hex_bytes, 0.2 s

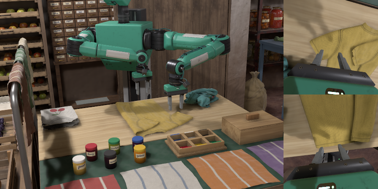R -17 610 1853, 0 100 0, -94 0 -34, 50. L 151 609 1586, 0 100 0, -94 0 -33, 50. Base. Camera 1462, -1 32 95, 100 4 0

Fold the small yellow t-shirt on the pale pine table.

80C6CD7A48008008008BB7F36F37998008008008BD800800800
